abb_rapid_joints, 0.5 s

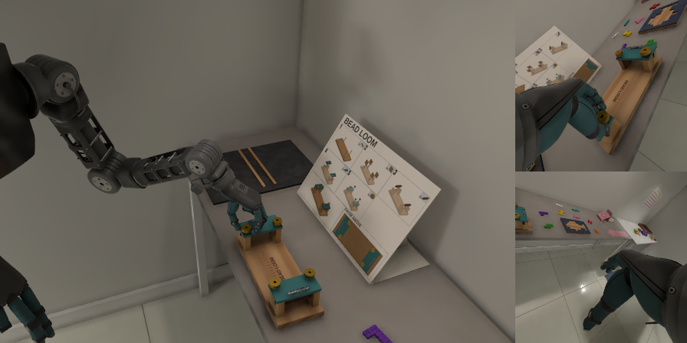R joints 45 42 -39 138 40 -110 60, 433 -155 297, 0 0 -100, 100 0 0, 96, tips 15 -12 123, 24 105 124, 6 106 125, -10 40 66. L joints -2 15 13 117 8 -81 15, 491 399 95, 2 -1 -100, -93 -36 -2, 28, tips 15 -25 124, 24 -69 125, 6 -68 125, -10 -43 56. Torso joints 410. Base. Camera 971 -333 866, -43 71 -56, 85 52 0
T_ROB_R: MoveAbsJ [45.2,42.3,-39.2,138.1,40.2,-109.8,59.7], vmax, fine, tool0;
T_ROB_R: g_MoveTo 96.0;
T_ROB_R: Set_thumb [15.0,-12.3,123.0];
T_ROB_R: Set_index [23.7,105.4,124.3];
T_ROB_R: Set_middle [6.1,106.3,125.3];
T_ROB_R: Set_ring [-10.2,40.0,66.4];
T_ROB_L: MoveAbsJ [-1.6,15.3,13.0,116.8,7.9,-80.7,15.0], vmax, fine, tool0;
T_ROB_L: g_MoveTo 28.5;
T_ROB_L: Set_thumb [14.8,-25.1,124.3];
T_ROB_L: Set_index [23.6,-69.0,125.1];
T_ROB_L: Set_middle [6.4,-68.2,124.9];
T_ROB_L: Set_ring [-9.9,-42.8,56.1];
Set_torso [410.2];
Set_base [0.0,0.0,0.0];

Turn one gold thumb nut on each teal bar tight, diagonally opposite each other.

T_ROB_R: Set_thumb [14.9,-12.0,123.1];
T_ROB_R: Set_index [23.1,105.6,124.3];
T_ROB_R: Set_middle [5.9,106.3,125.3];
T_ROB_R: Set_ring [-10.2,40.0,66.3];
T_ROB_L: MoveAbsJ [-1.6,15.3,13.0,116.9,7.9,-80.8,15.0], vmax, fine, tool0;
T_ROB_L: g_MoveTo 36.2;
T_ROB_L: Set_thumb [14.8,-21.1,124.3];
T_ROB_L: Set_index [23.5,-73.3,125.1];
T_ROB_L: Set_middle [6.4,-72.2,124.9];
T_ROB_L: Set_ring [-9.8,-40.2,65.6];
